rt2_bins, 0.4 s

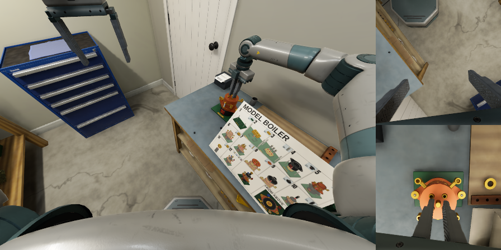R 717 -269 164, 1 0 -100, -89 -45 0, 19. L 566 276 443, 0 0 -100, -16 99 0, 128. Base. Camera 130 0 654, 59 0 -81, 0 -100 0

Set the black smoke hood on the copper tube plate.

0 127 126 139 128 128 128 218 128 128 128 128 128 128 0 128 128 128
